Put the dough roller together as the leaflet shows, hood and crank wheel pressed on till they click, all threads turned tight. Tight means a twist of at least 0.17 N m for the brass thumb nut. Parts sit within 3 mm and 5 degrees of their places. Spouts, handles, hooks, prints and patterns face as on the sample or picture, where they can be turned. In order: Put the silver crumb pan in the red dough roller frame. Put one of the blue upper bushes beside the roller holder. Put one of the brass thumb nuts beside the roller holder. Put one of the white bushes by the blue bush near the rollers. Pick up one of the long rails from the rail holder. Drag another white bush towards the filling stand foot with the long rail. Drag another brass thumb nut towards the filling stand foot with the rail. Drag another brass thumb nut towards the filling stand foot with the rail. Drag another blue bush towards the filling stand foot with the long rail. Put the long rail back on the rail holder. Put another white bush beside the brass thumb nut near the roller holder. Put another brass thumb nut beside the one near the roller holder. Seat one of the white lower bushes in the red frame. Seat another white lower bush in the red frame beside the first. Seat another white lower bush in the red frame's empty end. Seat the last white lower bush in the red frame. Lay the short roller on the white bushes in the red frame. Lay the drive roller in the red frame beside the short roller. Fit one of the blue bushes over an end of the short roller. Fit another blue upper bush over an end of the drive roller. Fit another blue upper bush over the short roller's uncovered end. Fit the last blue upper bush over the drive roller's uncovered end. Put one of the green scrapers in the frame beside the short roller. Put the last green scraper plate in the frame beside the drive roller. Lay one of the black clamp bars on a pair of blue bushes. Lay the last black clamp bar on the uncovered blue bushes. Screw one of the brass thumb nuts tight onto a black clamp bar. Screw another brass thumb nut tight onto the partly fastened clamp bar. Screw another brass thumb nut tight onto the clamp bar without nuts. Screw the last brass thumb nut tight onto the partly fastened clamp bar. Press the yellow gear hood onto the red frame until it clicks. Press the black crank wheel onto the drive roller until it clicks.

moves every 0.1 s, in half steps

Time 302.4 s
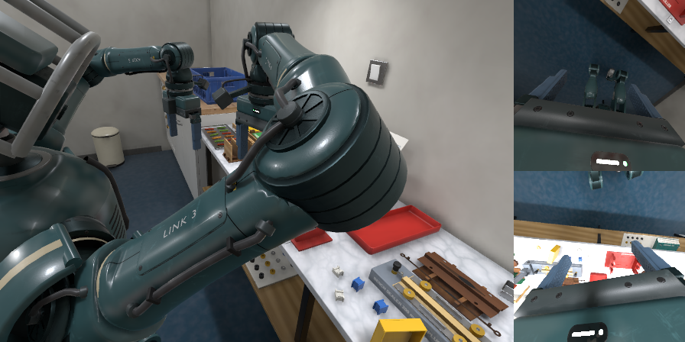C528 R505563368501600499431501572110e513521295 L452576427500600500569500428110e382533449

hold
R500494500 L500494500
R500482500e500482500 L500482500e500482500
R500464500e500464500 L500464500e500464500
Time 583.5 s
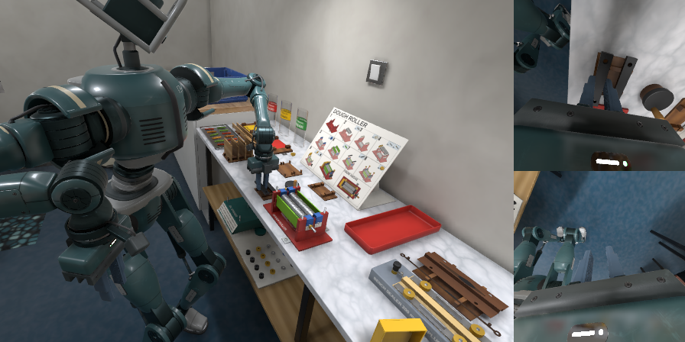C528 R439609332500600500484500401025e366555313 L509642478500600500592500540016e497559547

L500422500
L501406498500504500500
L507408492500518500500
L513422485502534501500
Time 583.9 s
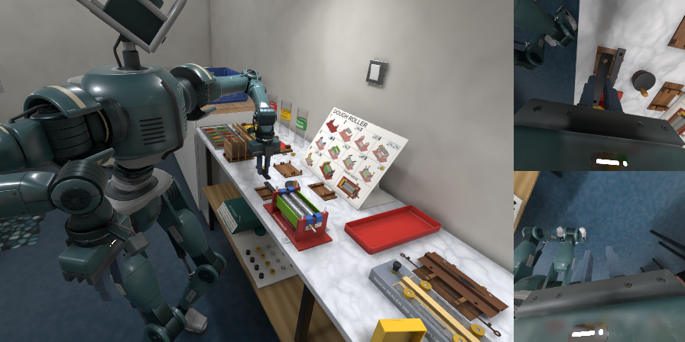C528 R439609332500600500484500401025e366555313 L509624478500600500593500536016e493556550

L520448477502548501500
L523474474500556500500
Re500502500 L523490474500556500500e529490476
L523498476500554500500e527488475
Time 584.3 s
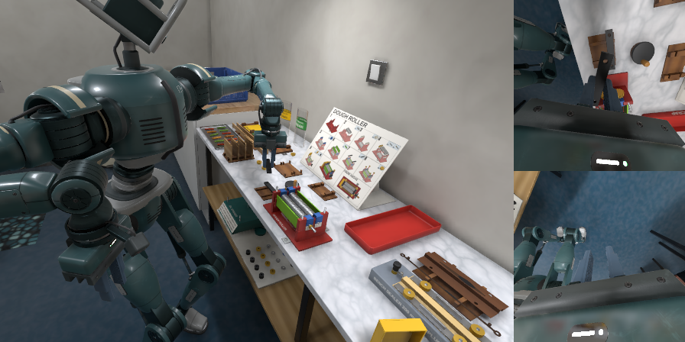C528 R439609332500600500484500401025e367555313 L514617473500600500600500499016e499554546

L526500473500560500500
L527500469500568500500
L530500468500572500500
L529500470498570499500
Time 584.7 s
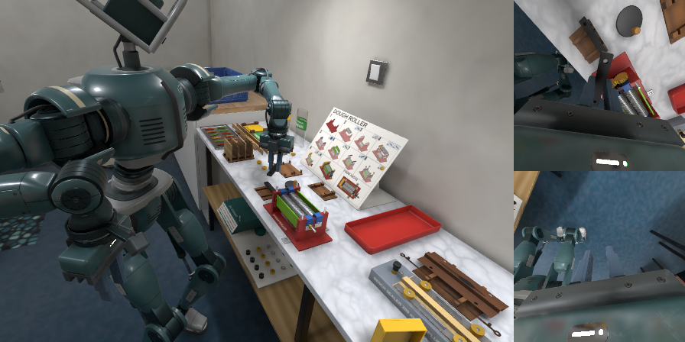C528 R439609332500600500484500401025e367555313 L520617467500600501588501453016e505553540

L526500473498560499500
L521500475501552498500
L521502475501554498500
L523504474500558500500e520494471
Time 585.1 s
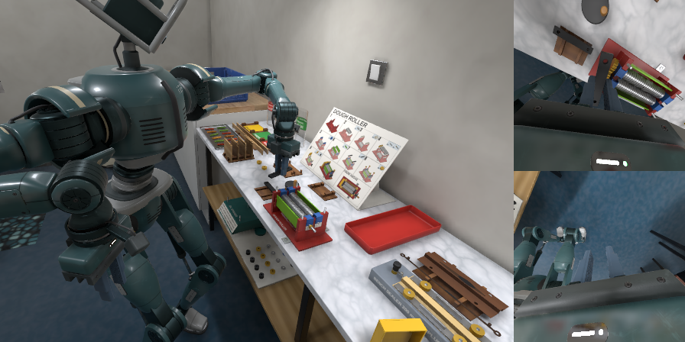C528 R439609332500600500484500401025e366555313 L525617461500600500561500421016e510553534

Re500500500 L520510479500546500500
L513512487500528500500
L506508496500514500500
hold
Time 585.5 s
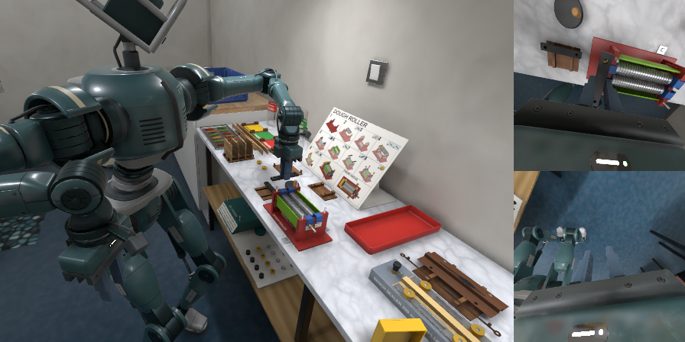C528 R439609332500600500484500401025e366555313 L528619458500600500541500409016e513551531

L500500500
hold
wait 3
L504502489
L507506479
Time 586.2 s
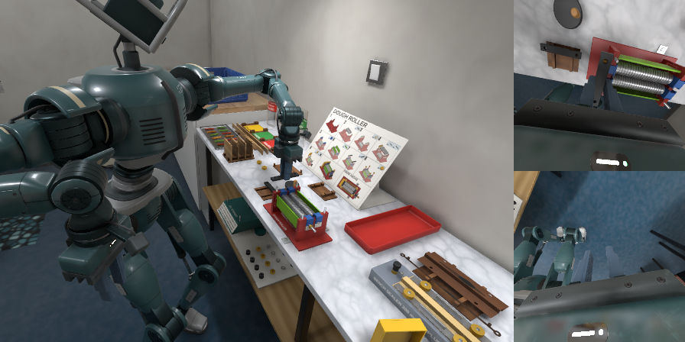C528 R439609333500600500484500401025e367555313 L528619458500600500541500409016e513551530

L509508473500498500500
L508510475
L505514485
L502516494
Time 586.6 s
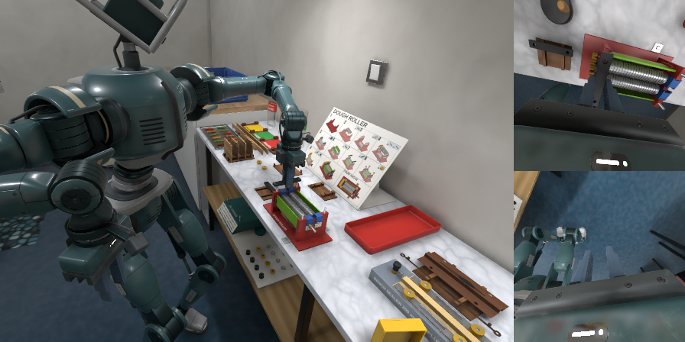C528 R439609332500600500484500401025e366555313 L529621453500600501541501409016e516552525

L500516500
L500514500
L498510499
hold
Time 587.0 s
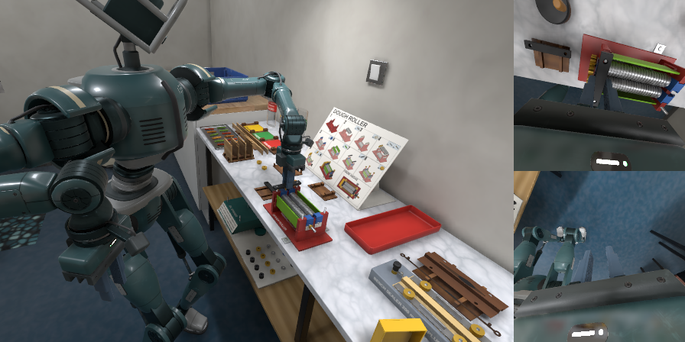C528 R439609332500600500484500401025e366555313 L530624453500600501542500409016e516553525

hold
L498506499
L498512499
L500516500
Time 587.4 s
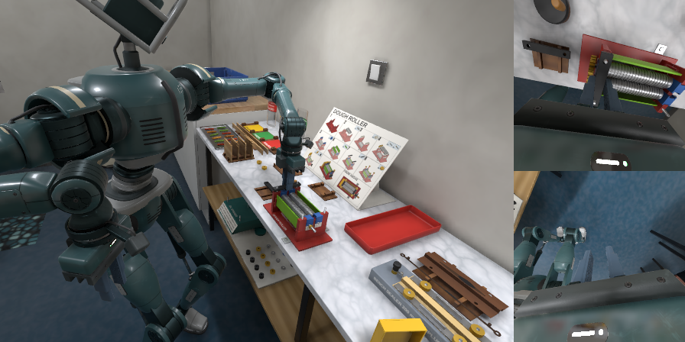C528 R439609332500600500484500401025e366555313 L530626453500600501542500409016e516554525

L498512499
L498508499
hold
L498502499499500502500
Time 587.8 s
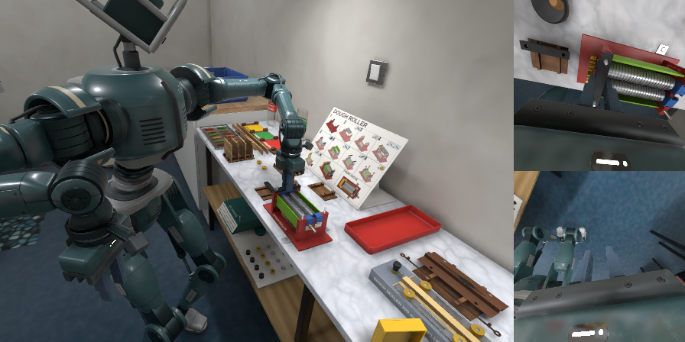C528 R439609332500600500484500401025e366555313 L530627453500600500541500409016e516555524

hold
hold
L500502500500500500510
hold
hold
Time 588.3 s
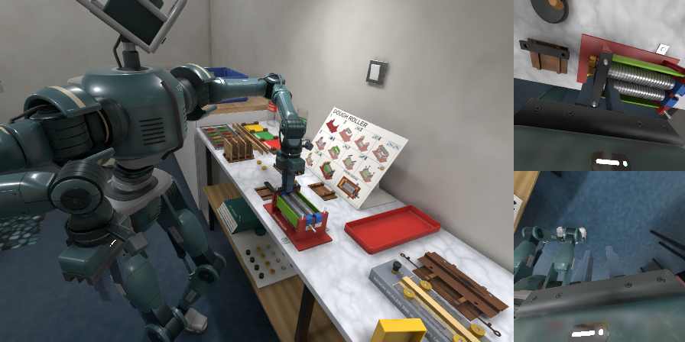C528 R439609332500600500484500401025e366555313 L530627453500600500541500409026e517555524

L500500500
L500496500
L500486500
L500476500
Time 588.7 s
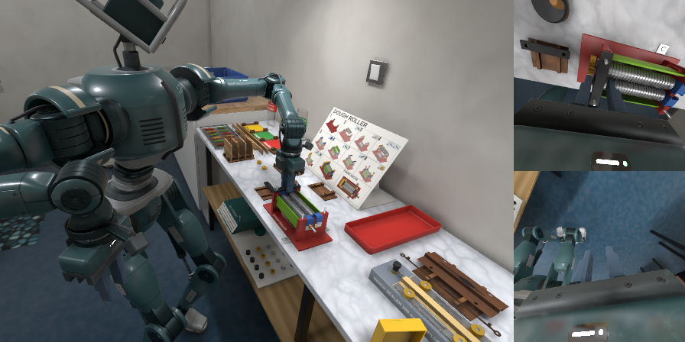C528 R439609332500600500484500401025e366555313 L530626453500600500541500409026e516554525

L500464500
L499458502500498500500
L498466506500492500500
L496478513500482500504
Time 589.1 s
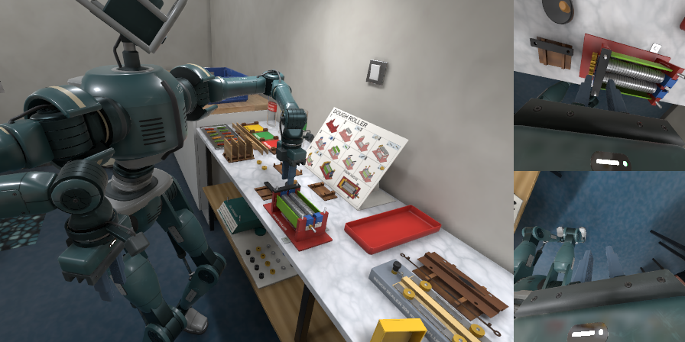C528 R439609332500600500484500401025e366555313 L529619453500600500544500410026e516552526

L492488525500464500500
L489492534500448500500
L489496534500448500500
L489498532500454500500
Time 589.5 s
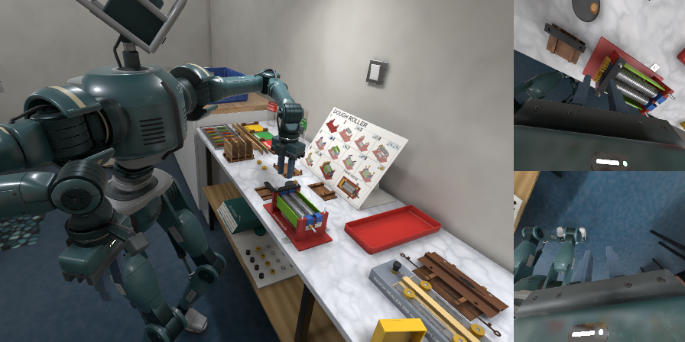C528 R439609332500600500484500401025e366555313 L527617459500600500569500428030e512552532

L489500534500450500500
L485502539500442500500
L483502545500434500500
L485500546500432500500
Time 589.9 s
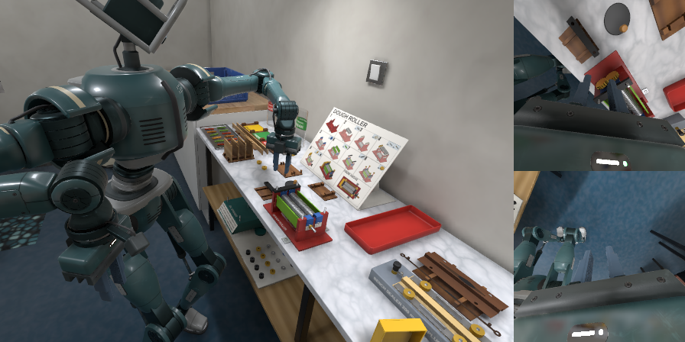C528 R439609332500600500484500401025e366555313 L524617467500600500592500462030e505553540

L485500544499436502500
L487500540499442502500
L488502536500448500500
L489506532502452501500
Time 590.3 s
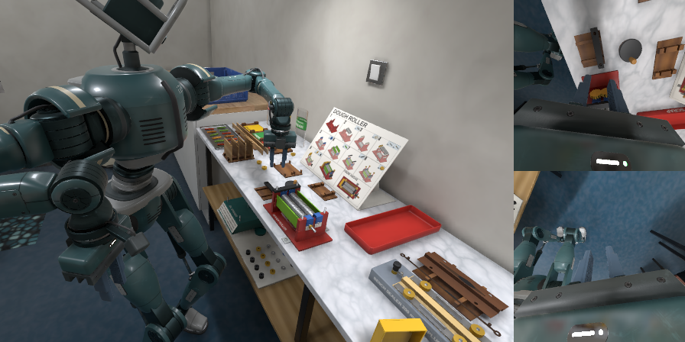C528 R439609332500600500484500401025e366555313 L522617476500600500600500504030e498554547

L489518534502450501500
L488530536500448500500
L489542526500460500500
L496546513500480500500
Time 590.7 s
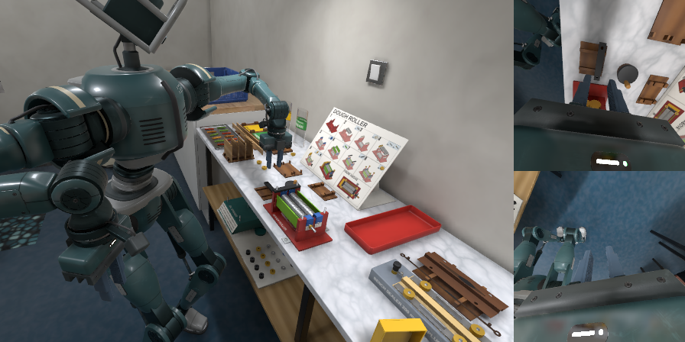C528 R439609333500600500484500401025e366555313 L519623483500600500593500538030e492556551

L499550504500494500500
L500554500500498500500
L500560500
L500564500e519506487
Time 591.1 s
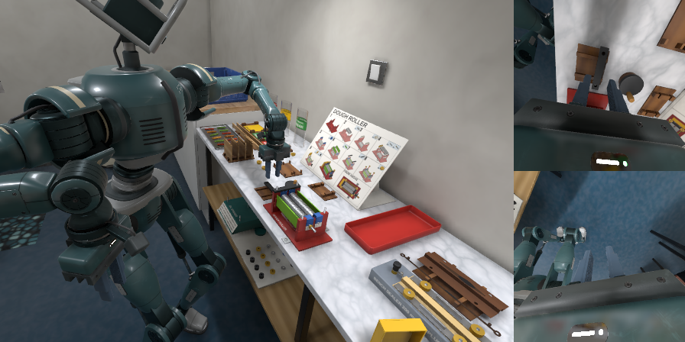C528 R439609332500600500484500401025e366555313 L519634483500600500591500541030e493557550

L500554500
L503536499
L500518500
hold
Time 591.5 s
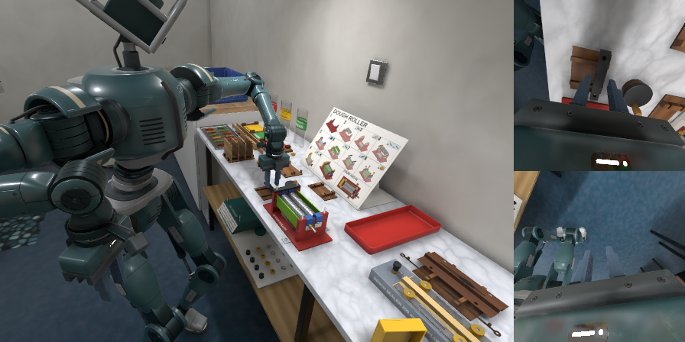C528 R439609332500600500484500401025e366555313 L519643483500600500591500541030e496558548

hold
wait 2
L498508499
L496518499
L496522499500502500500
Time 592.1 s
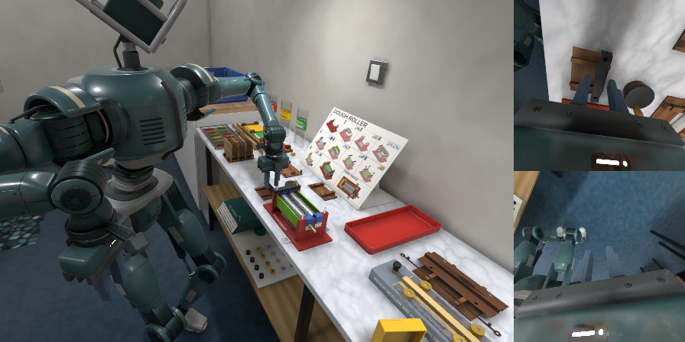C528 R439609332500600500484500401025e366555313 L518644483500600500591500541030e496559548

L498520499
L500512500
hold
hold
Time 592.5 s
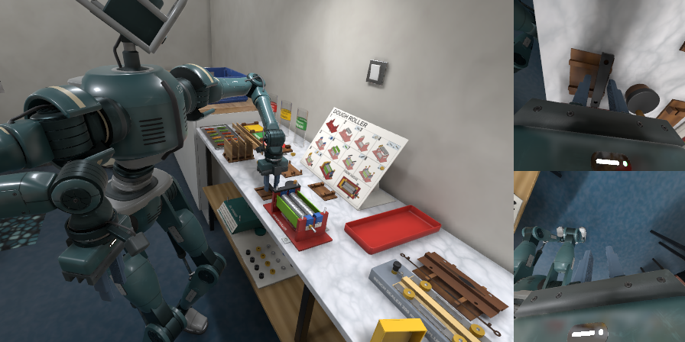C528 R439609332500600500484500401025e366555313 L518647483500600500592500540030e497559547

L500500500500500500469
hold
hold
hold
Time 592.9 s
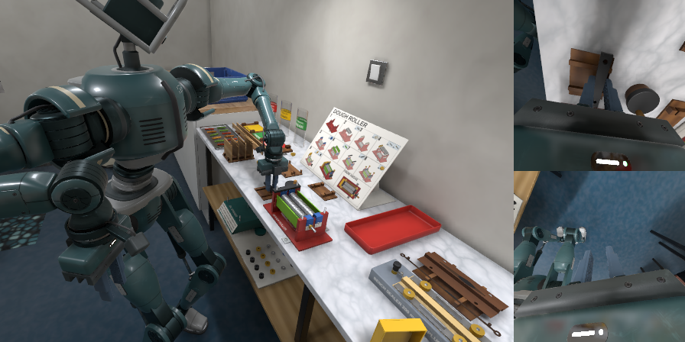C528 R439609332500600500484500401025e366555313 L518647483500600500592500540017e497559547

hold
hold
L500488500
L500476500
L500460500
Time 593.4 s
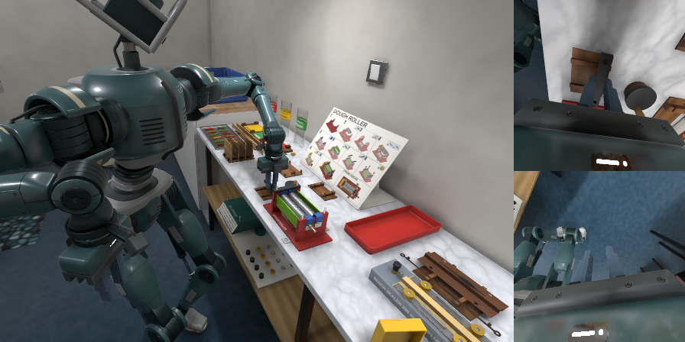C528 R439609332500600500484500401025e366555313 L518644483500600500592500540016e496559548

L500448500
L500432500
L501418498
L504412487500508500500
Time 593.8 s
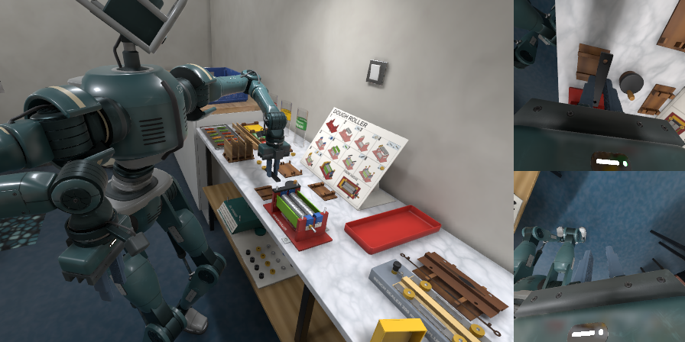C528 R439609332500600500484500401025e366555313 L518629483500600500592500540016e493557551

L509416472500520500500
L520438448500538500500
L531462426502554501500e568480441
L535482413502564501500e580480425
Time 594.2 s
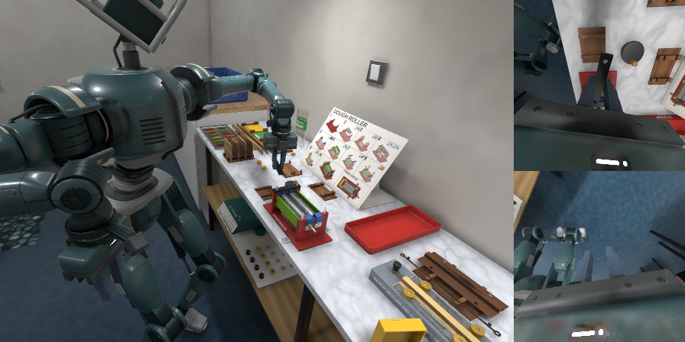C528 R439609332500600500484500401025e366555313 L523617470500600501600500510016e501554544

L537494407500568500500e573482419
Re500500500 L537500407498568499500e564492416
L537498407498568499500
L537500407498568499500
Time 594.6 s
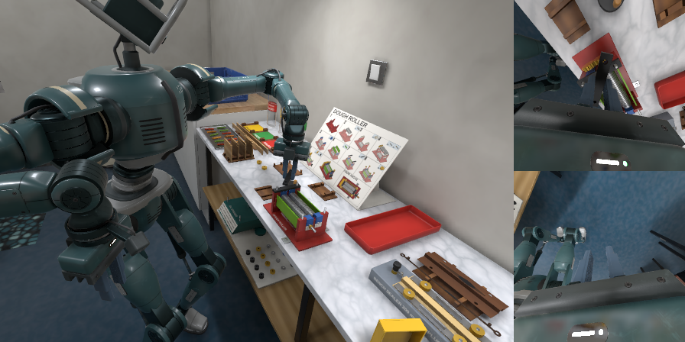C528 R439609333500600500484500401025e367555313 L531617451500600500592500461016e515551526

L537502409498568499500
L537500409499568497500
L537500409501568498500
L535502415500564500500
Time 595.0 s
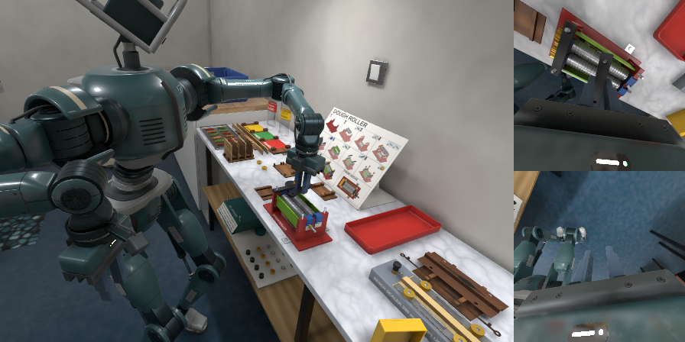C528 R439609332500600500484500401025e367555313 L539617432500600501562501422016e524552507

L530504423498556499500
L522508446498540499500
L512512470501522498500
L506510489501510498500
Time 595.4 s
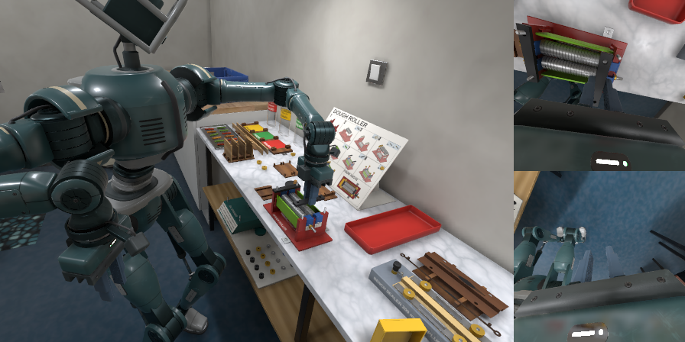C528 R439609332500600500484500401025e367555313 L543619422500600500541500409016e526553494

hold
hold
hold
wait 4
L506502489
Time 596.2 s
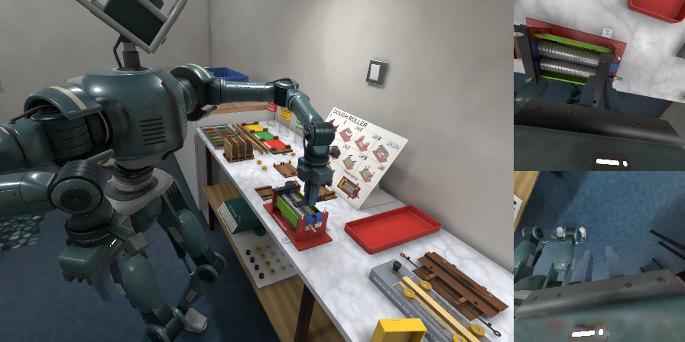C528 R439609332500600500484500401025e366555313 L543619422501600500540500408016e526553494

L513506481
L515510475500498500500
L516512478
L509514484
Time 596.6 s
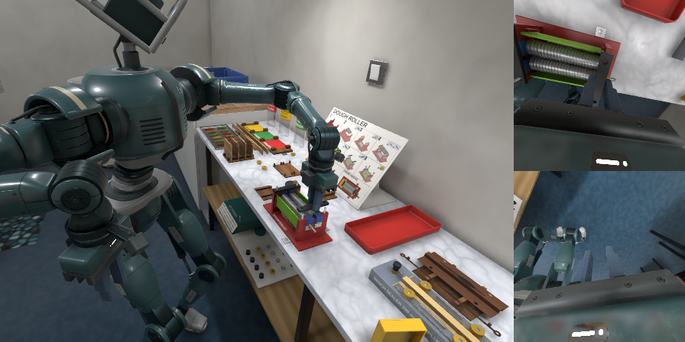C528 R439609332500600500484500401025e366555313 L546621417500600500541500409016e526555489

L504516495
L500516500
L499516502e500500500
hold
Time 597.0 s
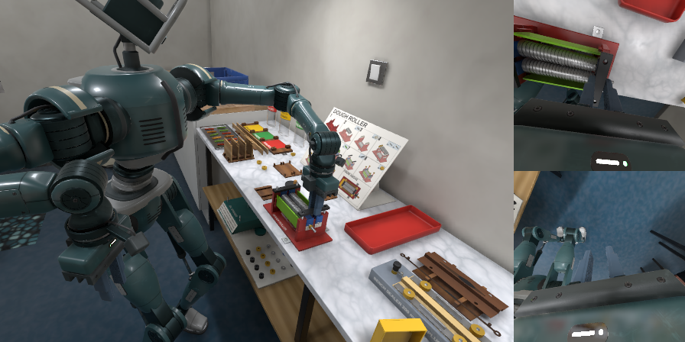C528 R439609333500600500484500401025e366555313 L547624417501600500541500409016e526556488

hold
hold
L500506500
L500512500
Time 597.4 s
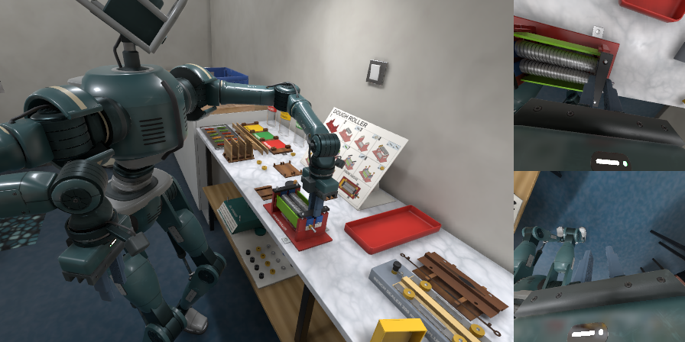C528 R439609332500600500484500401025e366555313 L547625417501600500541500409016e526556488

L500516500
L500512500
L500508500
hold
hold
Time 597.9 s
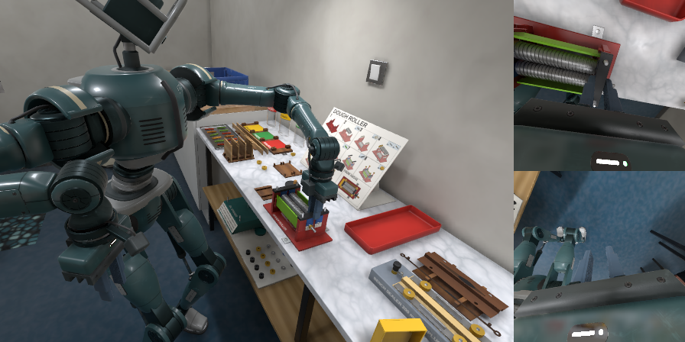C528 R439609332500600500484500401025e366555313 L547627417501600500541500409016e526557487

L500502500500500500510
hold
hold
hold
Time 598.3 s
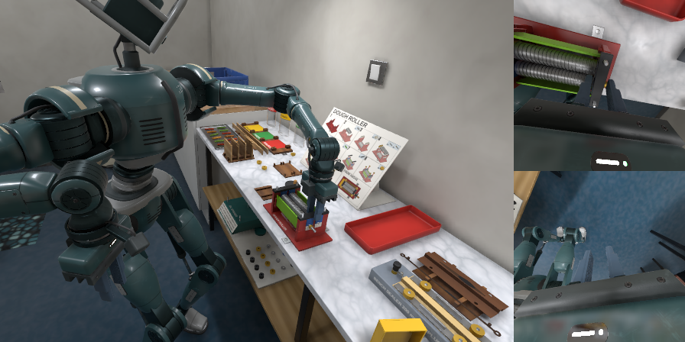C528 R439609332500600500484500401025e366555313 L547627417501600500541500409026e526557487

L500492500
L500480500
L500466500
L500458500
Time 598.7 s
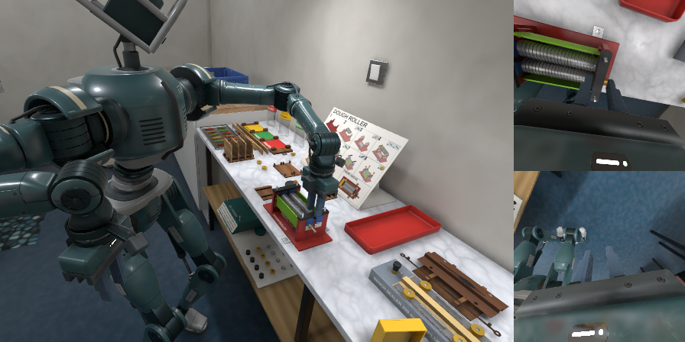C528 R439609332500600500484500401025e366555313 L547623417501600500541500409026e526555488

L497460508500496500500
L494472519500492500500
L487484544500484500509
L479492575500470500500
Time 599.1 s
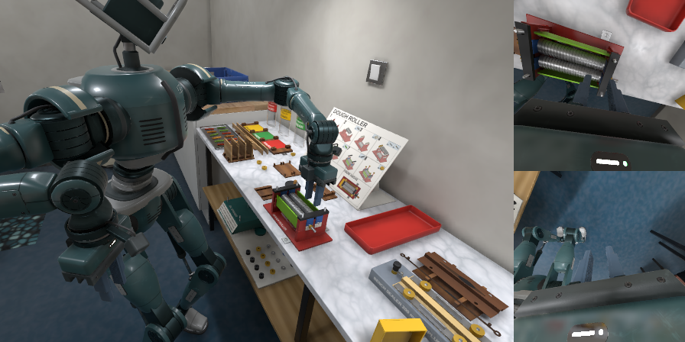C528 R439609332500600500484500401025e366555313 L545617423501600500549500413034e526552493

L470496604499460502500
L463498623499452502500
L462500633500446500500
L461500637502444501500
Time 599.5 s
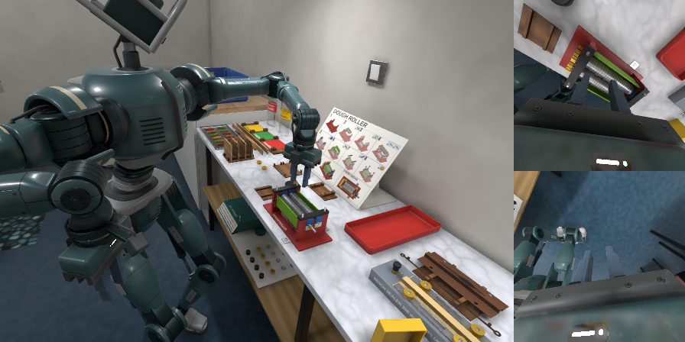C528 R439609332500600500484500401025e366555313 L537617449501600500577499436035e520552518

L459500636501446503500e429500624
Re500502500 L461502637500446500500
L460502639500446500500
L458502638501446503500
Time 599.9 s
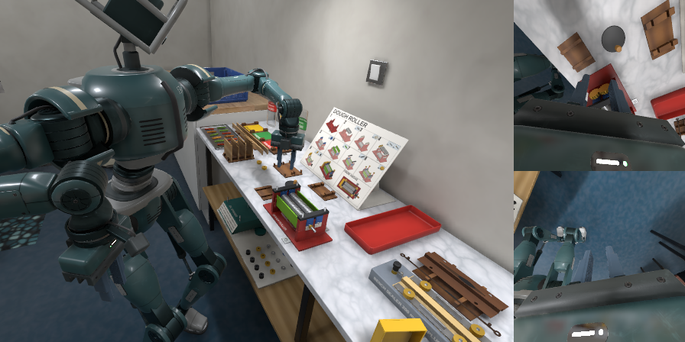C528 R439609332500600500484500401025e366555313 L528617478501600499595499470035e501554544

L461498637501446503500
L461500637502446501500
L459500636502446501500e355516561
L459502636500446500500e351520547
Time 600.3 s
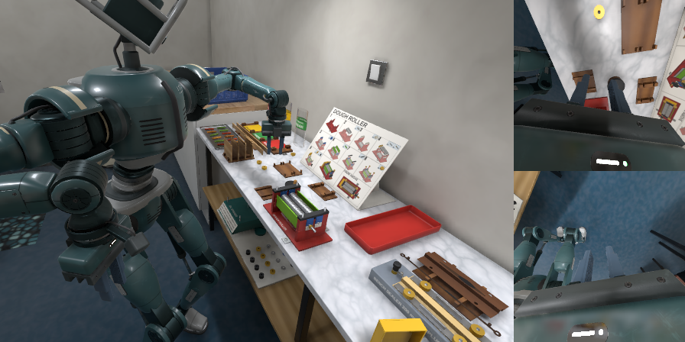C528 R439609332500600500484500401025e366555313 L520617506500600500600500510035e473556561

L459502636500446500500e358520528
L460500639501446503500e371514514
L463506631501448503500e385512504
L465520619502454501500e409510495
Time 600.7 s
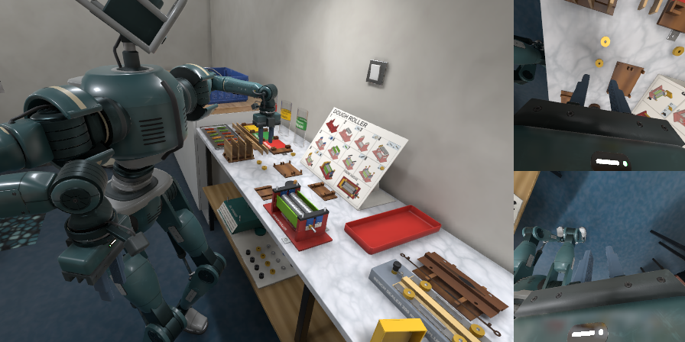C528 R439609332500600500484500401025e366555313 L511618534500600499589500546035e445560564

L471534594502464501500
L483548558500478500500
L493554527500488500500
L499552510
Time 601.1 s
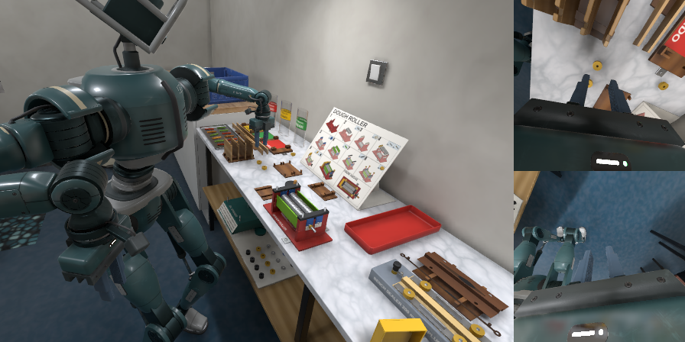C528 R439609332500600500484500401025e366555313 L508628545500600499581500559035e436561563

L501556503e510506501
L501566498e516508501
L501564498e516508501
L502548501e515508501
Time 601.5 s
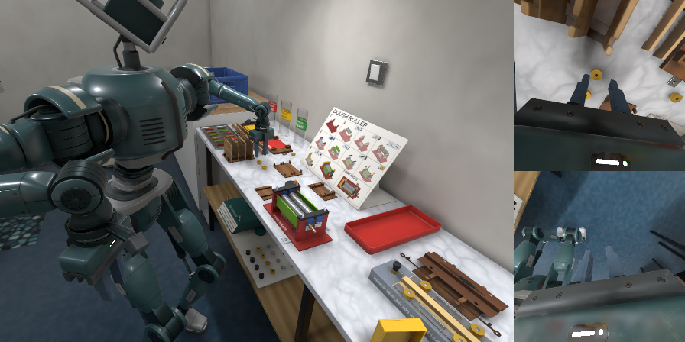C528 R439609332500600500484500401025e366555313 L508641545500600500581501559035e439562564

L502528501
L500512500
hold
hold
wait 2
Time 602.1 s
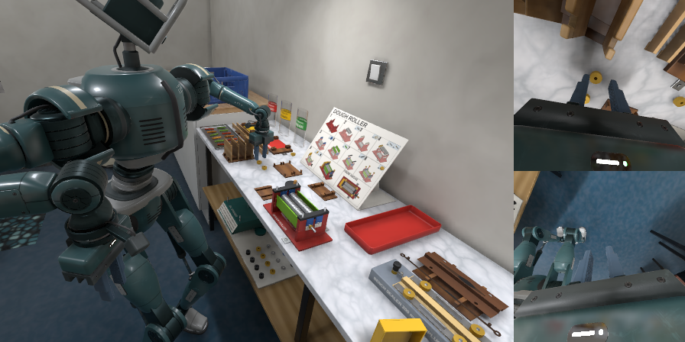C528 R439609332500600500484500401025e366555313 L508643545500600500581500559035e440562564

L495504496
L492510493
L492518493
L493524496
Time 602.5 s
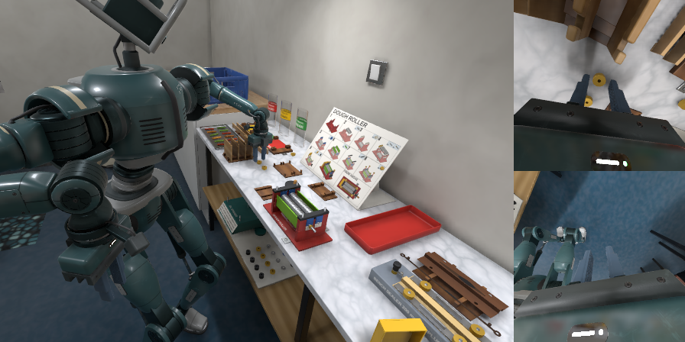C528 R439609332500600500484500401025e366555313 L507646543500600500581500559035e440562564

L496524499
L498518499
L500510500
hold
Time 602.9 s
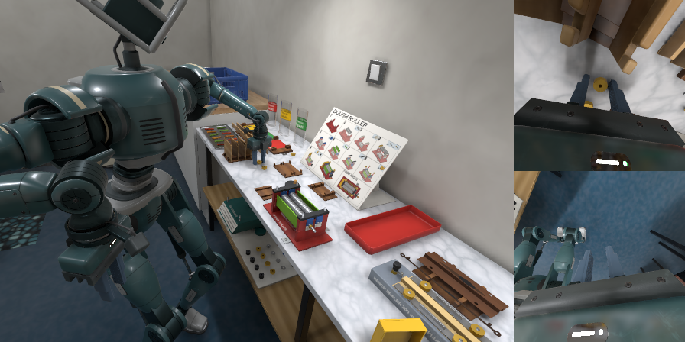C528 R439609332500600500484500401025e366555313 L506649543500600500581500559035e441562564

hold
L500500500500500500464
hold
hold
hold
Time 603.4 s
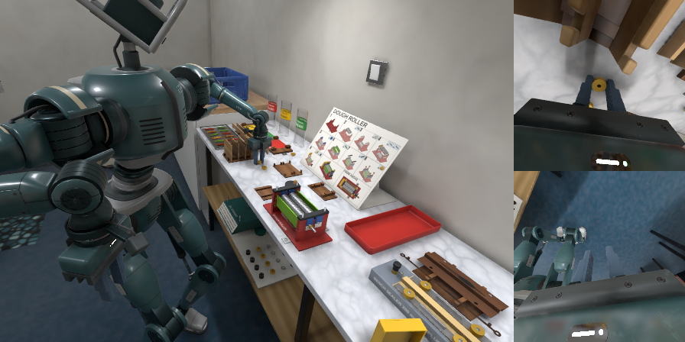C528 R439609332500600500484500401025e366555313 L506649543500600500581500559024e441562564

hold
hold
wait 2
L500488500
L500474500e490500499
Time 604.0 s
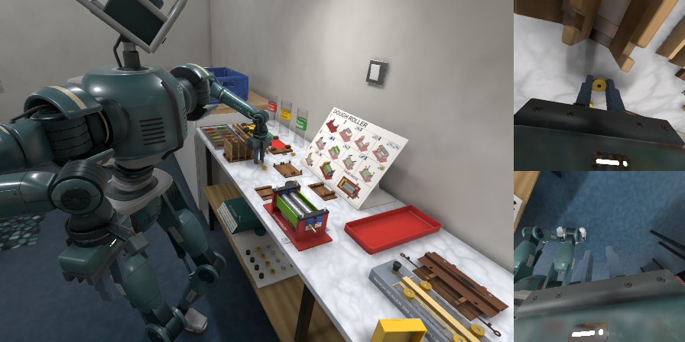C528 R439609332500600500484500401025e366555313 L506648543500600500581500559023e441562564

L500458500e482500498
L500446500e482494498
L500428500e480492497
L499412497e478496497
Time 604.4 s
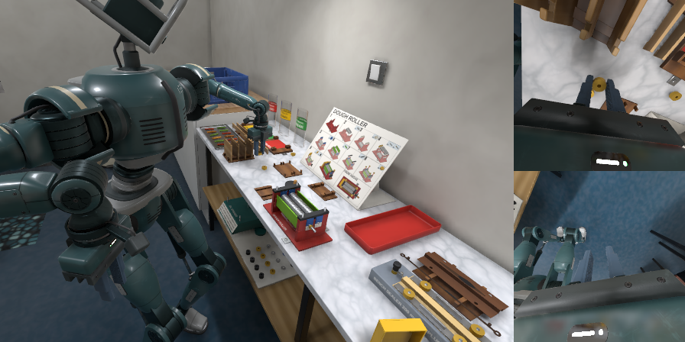C528 R439609332500600500484500401025e366555313 L506635543500600500581500559023e437561563

L504402487500492500500e485494499
L509406472500480500500e506492502
L520426446500462500500e534498505
L530454423499446502500e565498507
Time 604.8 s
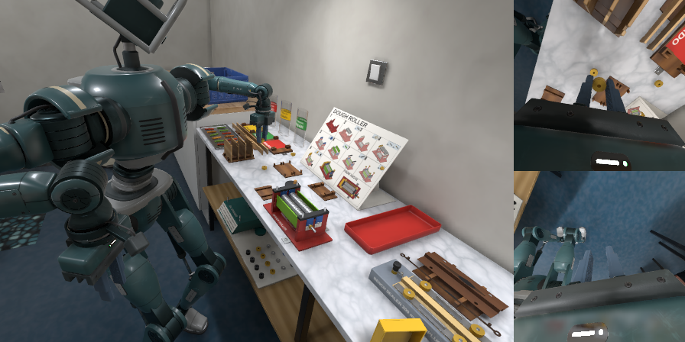C528 R439609332500600500484500401025e367555313 L509617535500600500568500574023e438560564

L537478407499436502500e584498507
L539494401500430500500e594496502
L537500401500428500500e598492497
L537500403498430499500e604488486
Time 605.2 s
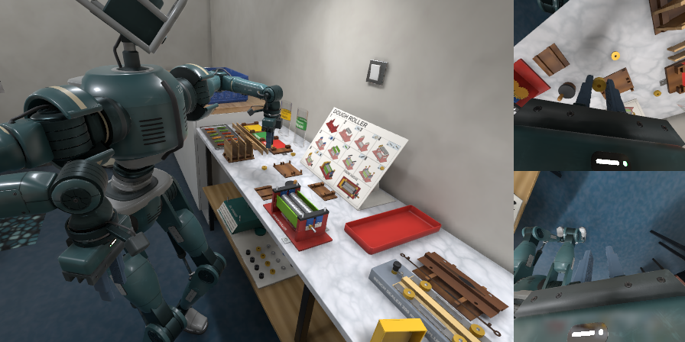C528 R439609332500600500484500401025e367555313 L517616515500600500524500597023e457559564

L537500403498430499500e606486478
L539498401498428499500
L537500401500426500500
L537500401500428500500
